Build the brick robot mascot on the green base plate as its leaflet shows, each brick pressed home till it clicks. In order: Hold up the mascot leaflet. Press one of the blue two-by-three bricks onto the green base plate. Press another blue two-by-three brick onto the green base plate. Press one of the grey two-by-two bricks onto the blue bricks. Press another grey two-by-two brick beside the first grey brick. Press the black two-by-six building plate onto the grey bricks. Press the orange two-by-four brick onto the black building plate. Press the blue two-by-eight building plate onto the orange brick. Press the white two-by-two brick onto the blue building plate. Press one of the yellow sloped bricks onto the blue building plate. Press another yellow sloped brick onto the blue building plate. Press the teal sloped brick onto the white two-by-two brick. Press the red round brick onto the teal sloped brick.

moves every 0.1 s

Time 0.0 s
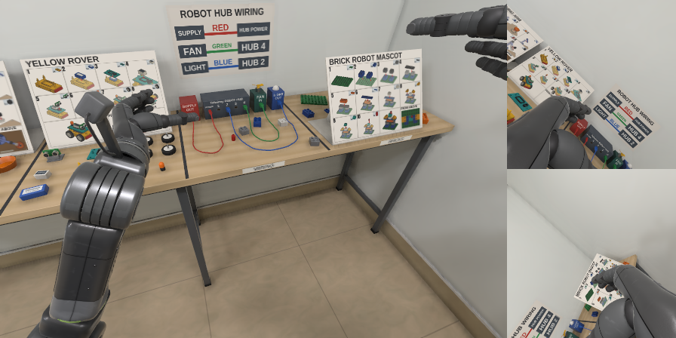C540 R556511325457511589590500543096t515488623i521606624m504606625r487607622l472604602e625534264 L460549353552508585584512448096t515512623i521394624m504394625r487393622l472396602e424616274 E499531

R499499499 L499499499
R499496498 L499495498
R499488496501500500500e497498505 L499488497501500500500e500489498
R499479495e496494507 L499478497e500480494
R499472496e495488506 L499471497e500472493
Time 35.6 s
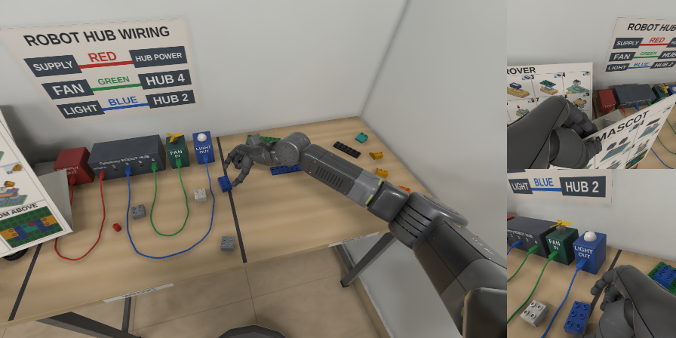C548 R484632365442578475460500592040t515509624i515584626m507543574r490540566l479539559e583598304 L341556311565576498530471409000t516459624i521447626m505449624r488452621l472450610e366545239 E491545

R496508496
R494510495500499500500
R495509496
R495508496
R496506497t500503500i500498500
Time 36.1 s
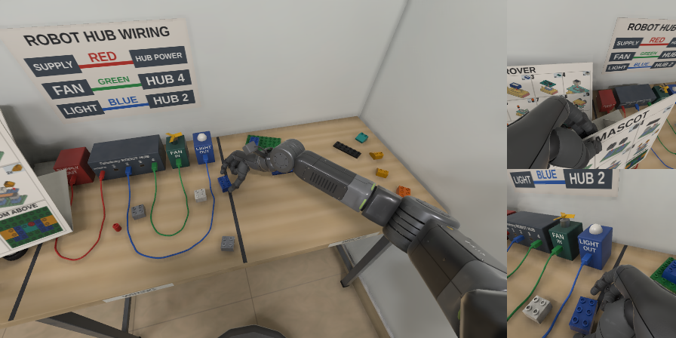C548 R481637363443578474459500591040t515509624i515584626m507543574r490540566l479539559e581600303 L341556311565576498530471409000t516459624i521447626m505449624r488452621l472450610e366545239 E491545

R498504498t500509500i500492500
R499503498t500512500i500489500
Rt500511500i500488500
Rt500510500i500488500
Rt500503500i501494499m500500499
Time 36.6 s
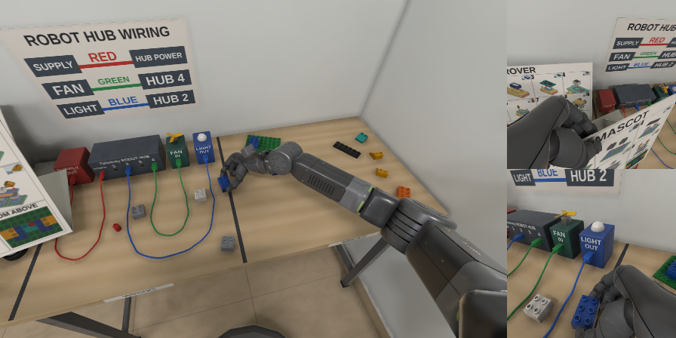C548 R481638363443578474460500591027t515517625i514576626m507543574r490540566l479539559e580601303 L341556311565576498530471409000t516459624i521447626m505449624r488452621l472450610e366545239 E491545

Rt501509498i502488497m500500497r500500497l500501498
Rt501516497i502483496l501500497
R501494500m500500497
R502483500500502501500t501519496i502483496m500500497r500500497l501501497
R507473506501505501500m500500497l501500497e508489505
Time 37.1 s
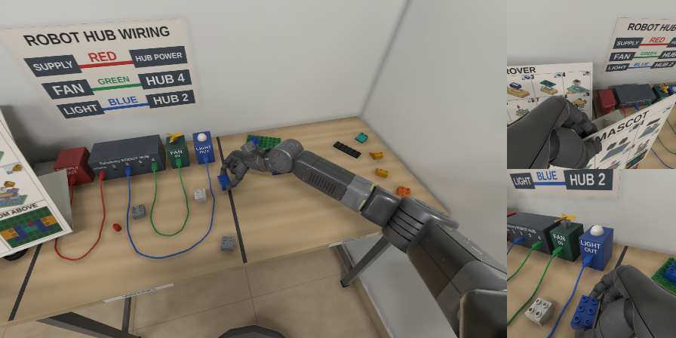C548 R481636363442578475460500592027t515517624i515574625m507543570r490540563l479539556e580600303 L341556311565576498530471409000t516459624i521447626m505449624r488452621l472450610e366545239 E491545

R516469515500509500500m500500497r500500497
R526473526500512500500t501518497i502482496m500500497r500500497l500500498
R533482534500513500500
R537492537500513500500m500500497r499501497l500501498
R538496539500514500500
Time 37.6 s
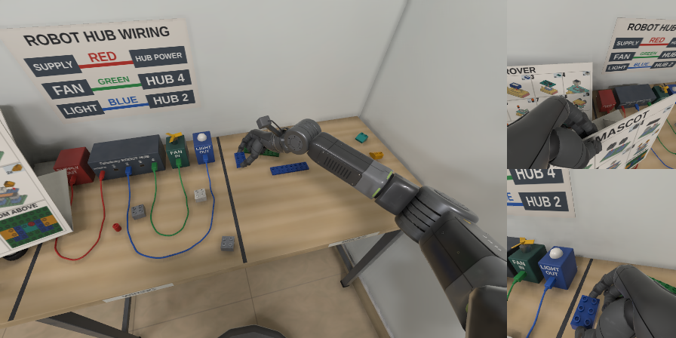C548 R495626378438578488481500598027t515517624i515574625m507544566r490540558l479540553e585595305 L341556311565576498530471409000t516459624i521447626m505449624r488452621l472450610e366545239 E491545

R539498539500514500500
R538499539500514500500m500501498r500501499l500501499
R537500538500514500500
R536502538501513500500
R533507534501512500500m500501499r500501499l500501499
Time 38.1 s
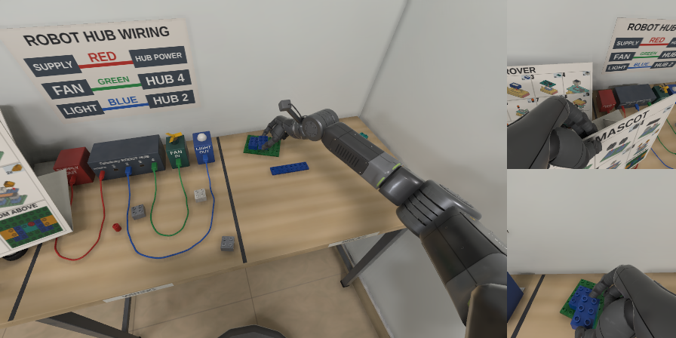C548 R511626397437578501502501600027t515517624i515574625m507545563r490541557l479541551e586592306 L341556311565576498530471409000t516459624i521447626m505449624r488452621l472450610e366545239 E491545

R527513527500511500500
R519517518500509500500
R510518509501506500500e495502501
R504514502e497502500
R502507500500502499500
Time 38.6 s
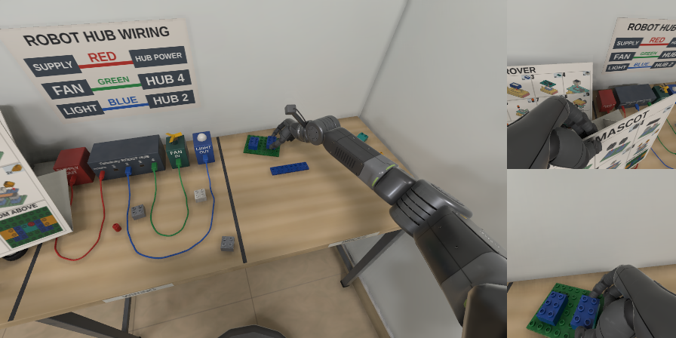C548 R519634406438578509515500599028t515517624i515574625m507545563r490542556l478542551e583593307 L341556311565576498530471409000t516459624i521447626m505449624r488452621l472450610e366545239 E491545

hold
R501499499
hold
hold
R502501498
R502502498499499501500
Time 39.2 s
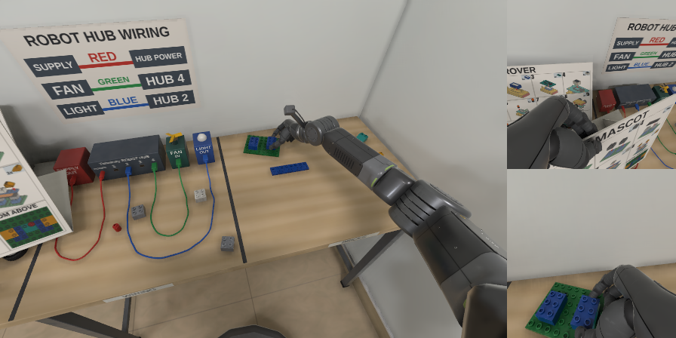C548 R519635406438578509516501599028t515517624i515574625m507545563r490542556l478542551e583593307 L341556311565576498530471409000t516459624i521447626m505449624r488452621l472450610e366545239 E491545

R501503498
R501502499
R501502499
hold
hold
R501501499t502530492i504471492m500499501l500500501
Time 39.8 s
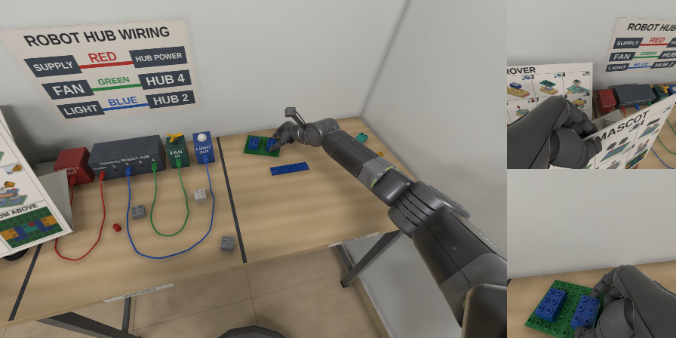C548 R519636405438578508515501599028t515517624i515574625m507545563r490542556l478542551e582594307 L341556311565576498530471409000t516459624i521447626m505449624r488452621l472450610e366545239 E491545

R501502499t504544484i507458483
R502504498t504546482i506457481r500501500
R502506498t504546481i507456480
R502508498m500501499
R502510498l500500499
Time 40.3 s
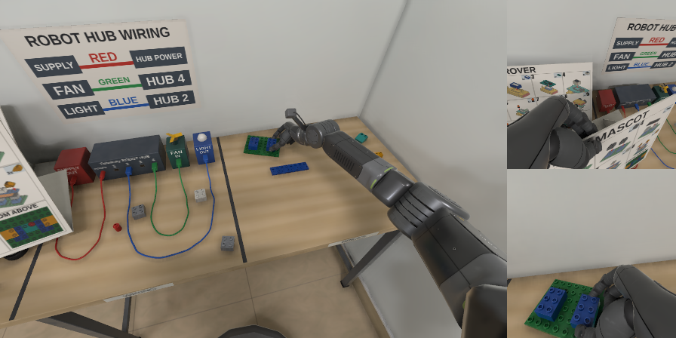C548 R519637406437577509515501599026t516519624i515575625m507545563r490543556l478542551e582594307 L341556311565576498530471409000t516459624i521447626m505449624r488452621l472450610e366545240 E491545

R502512498
R503514498
R503516498t502543483i507453480
R503517498
Rt503543483i507453480
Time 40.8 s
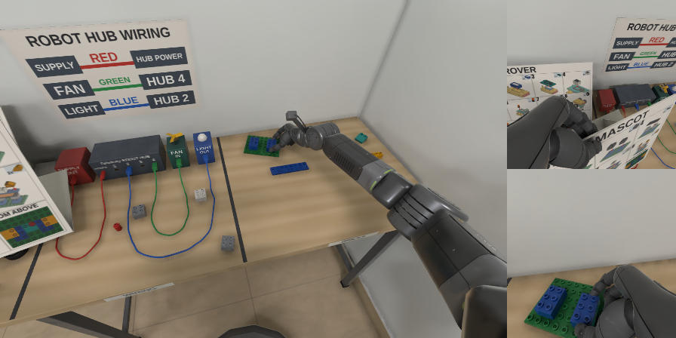C548 R519638406436577509515500599025t517520624i516576625m507545563r490543556l478542551e582595307 L341556311565576498530471409000t516459624i521447626m505449624r488452621l472450610e366545240 E491545

R503516498
hold
hold
R502510499
R502504499t501534489i504463488
R501501500t500512498i501487498
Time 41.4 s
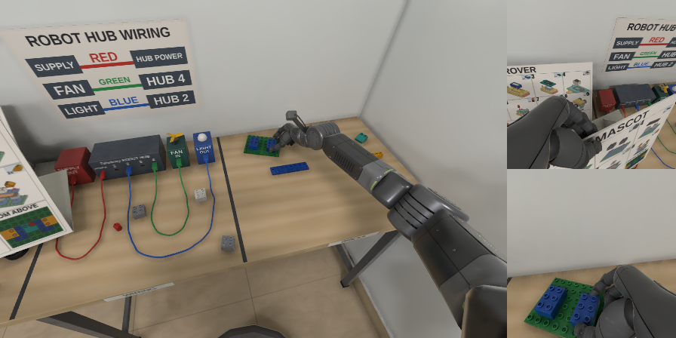C548 R520638405437577509514500599026t518520624i516576625m507545563r490543556l478542551e582595307 L341556311565576498530471409000t516459624i521447626m505449624r488452621l472450610e366545240 E491545

R501500500t501500500i500501500
R501499499t501500500
Rt501500500i500503500
Rt500499500i500502500
R501497499t500494499i500505500m500499502r500499501l500499501
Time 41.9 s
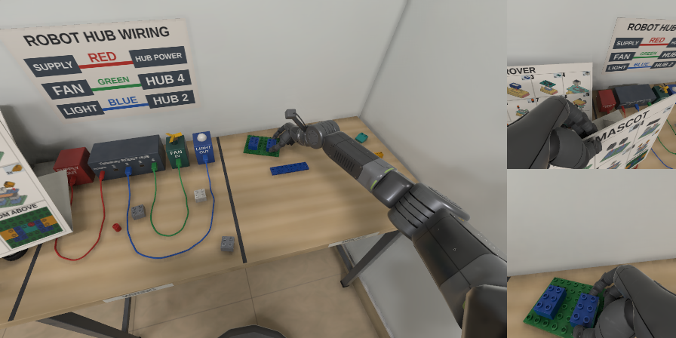C548 R519638405438578508515502599030t518517624i516579625m507545563r490543556l478542551e582594306 L341556311565576498530471409000t516459624i521447626m505449624r488452621l472450610e366545239 E491545

R500487499500499500500t498489499i499509500m500499505r500498504l501497503
R497477497500498500500t498492500i499507500m500499506l500499504
R486471489500496501500t498496501i500502500m500500506r500498507l501498504
R472473479500494501500t498505501i500496500m500499507r500499507l501500506
R461481471501493501500t499507500i500495500l501499505
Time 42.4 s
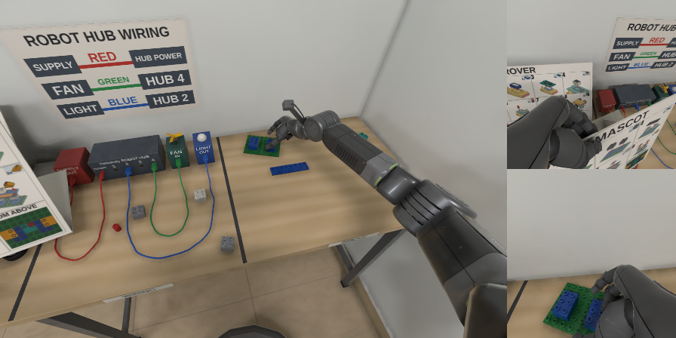C548 R516629402437577506511502599042t516508624i515586625m507544569r490540562l478539555e584593307 L341556311565576498530471409000t516459624i521447626m505449624r488452621l472450610e366545239 E491545

R456491467501493501500t499505500i499495500e496504499
R453497465500492501500t500503500i500495500
R453498466500492501500t500503500i500495500
R453499466500492501500t500498500i500499500
R453499465500492501500t501510499i501489499m500500499r500500499l500500499
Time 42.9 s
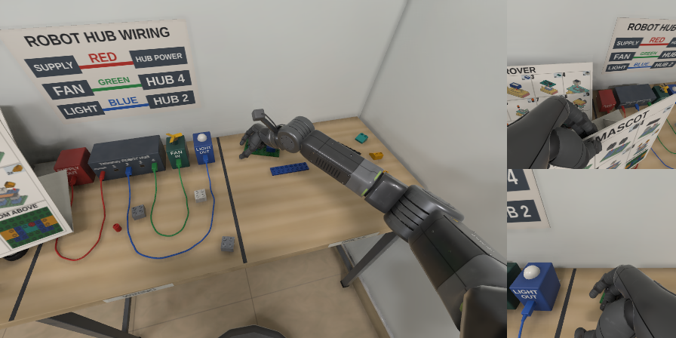C548 R490626384436577498497501600030t515515624i515578625m507543574r490540566l479539559e580596306 L341556311565576497530471409000t516459624i521447626m505449624r488452621l472450610e366545239 E491545

R453499465500492501500t500501500i500499500m500500501r499500500l500500501
R454499466500492501500t501511499i501490499m500500499r500500499l500501500e479507502
R454500466500492501500t499497500i499504500m500500501r500500501l500500501e477506503
R453499466500492501500
R453499466500493501500
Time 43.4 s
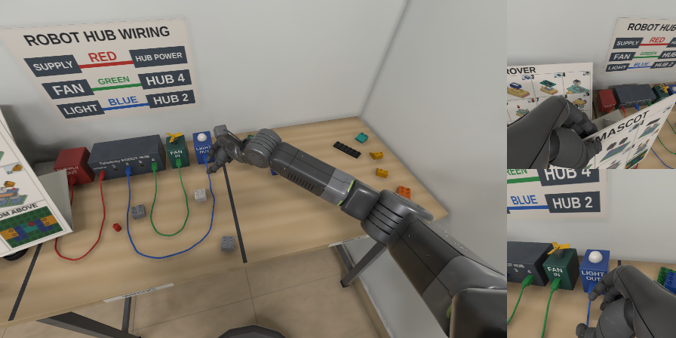C548 R466626367436576489483501599025t515519624i515574625m507543574r490540566l478539560e569600307 L341556311565576498530471409000t516459624i521447626m505449624r488452621l472450610e366545239 E491545

R454500466500493501500
R454501465500492501500
R453502466500492501500e467504499
R454503467500492501500e466502498
R456504468500493501500e466502496
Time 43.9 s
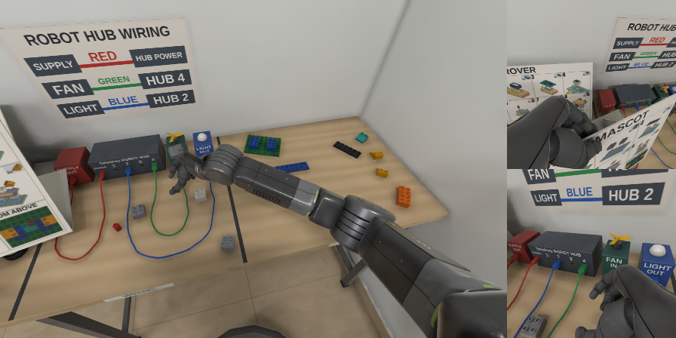C548 R443627350437575480470501596028t515517624i515576625m507543574r490540567l478539560e554603306 L342556311565576498530471409000t516459624i521447626m505449624r488452621l472450610e366545239 E491545

R462506471500494501500e469503494
R468508476500495501500e473503494
R478509483500496501500
R486509489501497501500
R494506494
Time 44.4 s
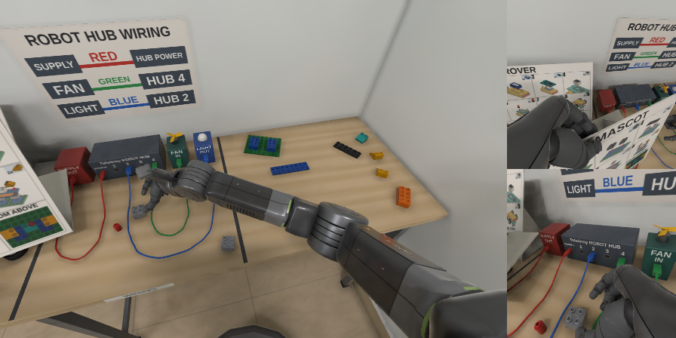C548 R428632339438574475462500593028t515517624i515576625m507543574r490540567l478539560e543605303 L342556311565576498530471409000t516459624i521447626m505449624r488452621l472450610e366545239 E491545

hold
hold
hold
R498504498
R495508497
R494509496
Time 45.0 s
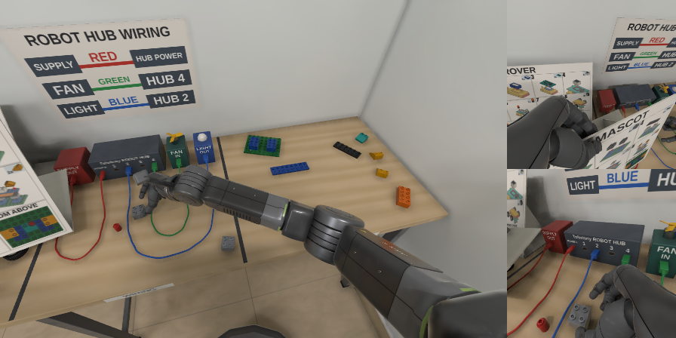C548 R426634338438574475462500593028t515517624i515576625m507543574r490540567l478539560e541606302 L342556311565576498530471409000t516459624i521447626m505449624r488452621l472450610e366545239 E491545

R494508497500500500500e493497501
R495507497e494494503
R496506498t500503500i500498500e495494504
R497504497t500509500i500492500e496495503
R499502498t500512500i500489500e496495503
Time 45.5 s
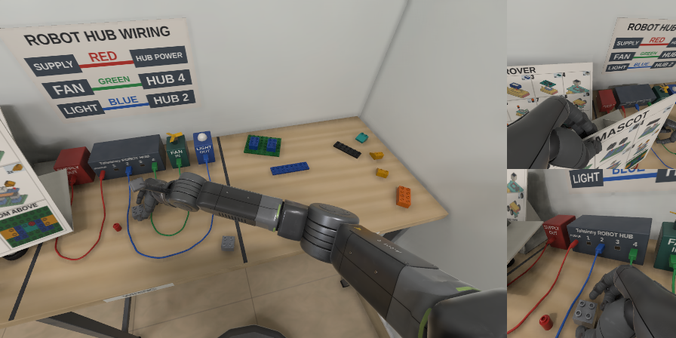C548 R423638337438574475462500593024t515520624i515574625m507543574r490540567l478539560e539604303 L342556311565576497530471409000t516459624i521447626m505449624r488452621l472450610e366545239 E491545

R500500499t500511500i500489500
Rt500510500i501489500
Rt500503499i501496499m500500499r500500499l501500499
Rt501509497i502489497m500500497r500500497l501500497
Rt502515495i503484494
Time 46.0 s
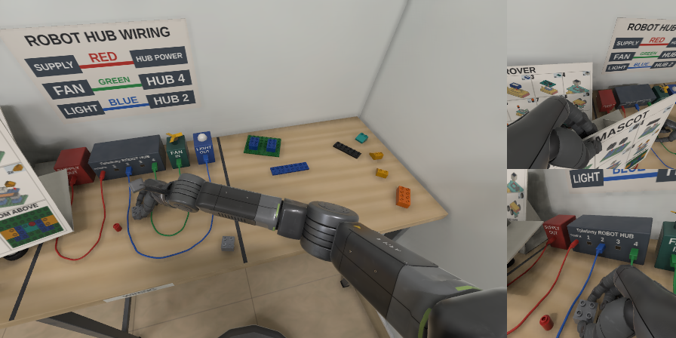C548 R423639337438574475462500593016t515525625i515568626m507543574r490540566l479539559e539603304 L342556311565576498530471409000t516459624i521447626m505449624r488452621l472450610e366545239 E491545

R501493499m500500497r500500497e499496504
R502482499500501500500t501518495i502483495m500500497r500500497l501500497e502488510
R511473505500503500500m500500497r500500497e510485513
R525471512500505500500m500500497r500500497e520488513
R538476520500507500500m500500497r500500497l500500498e530493510
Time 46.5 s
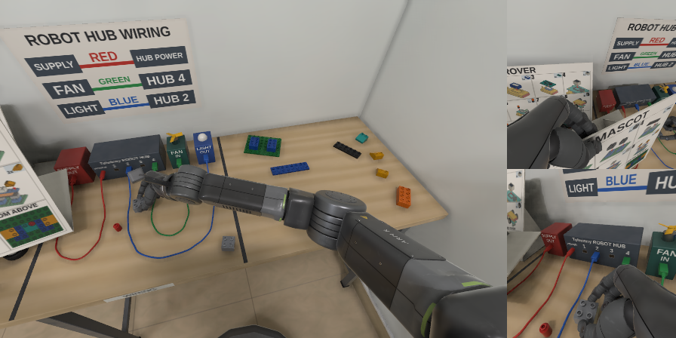C548 R427630339437574477466500594014t515526624i515567625m507543569r490540561l480539555e544599308 L342556311565576498530471409000t516459624i521447626m505449624r488452621l472450610e366545239 E491545

R545485524500507500500e535496507
R548492528500507500500m500500497r500501497l500501498e537497504
R549497529500507500500e535502499
R549499530500508500500
R548499530500508501500m500501498r499501499l500501499
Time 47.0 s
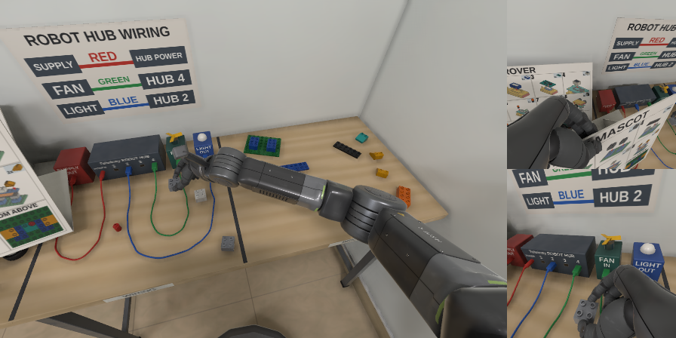C548 R450627353435574486478500598014t515526624i515567625m507543565r491540558l479540552e561599309 L342556311565576498530471409000t516459624i521447626m505449624r488452621l472450610e366545239 E491545

R547499532500508501500
R545499533500507500500
R545499536500508500500m500501499r500501499l500501499e523490501
R543499537500508500500
R542498539500508500500
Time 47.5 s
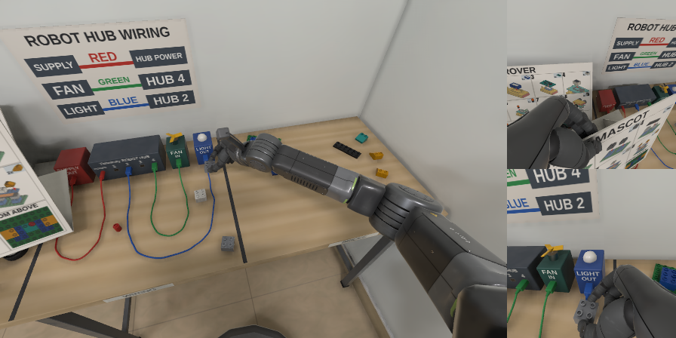C548 R472627372433574495492500600015t515526624i515567625m507545563r490542557l478541551e575596308 L341556311565576498530471409000t516459624i521447626m505449624r488452621l472450610e366545239 E491545

R541499539500508500500r500502499
R540499541500508500500
R538499541500508500500
R537498542501508500500
R536499542501508500500e497488508
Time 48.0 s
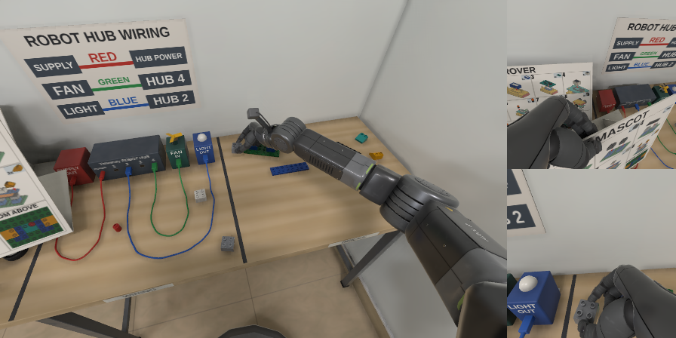C548 R489627390433574502504500600015t515526624i515567625m507545563r490543556l478542551e578591310 L341556311565576498530471409000t516459624i521447626m505449624r488452621l472450610e366545239 E491545

R532499540501507500500
R528501535500506500500
R521504527500505500500
R515507518500504500500
R508507509
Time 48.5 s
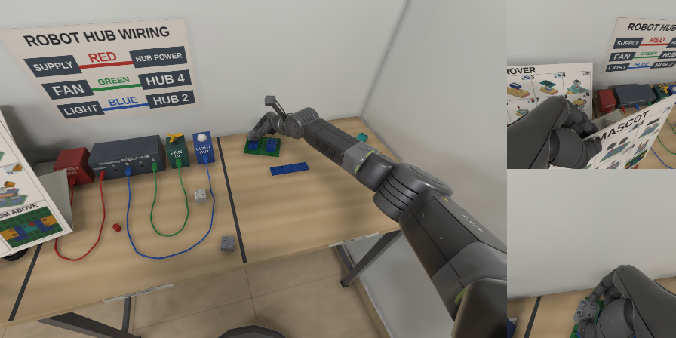C548 R503628408434574509514500599015t515526624i515567625m507545563r490543556l478542551e574587313 L341556311565576498530471409000t516459624i521447626m505449624r488452621l472450610e366545239 E491545

hold
hold
hold
R500501498501501500500
R500503498
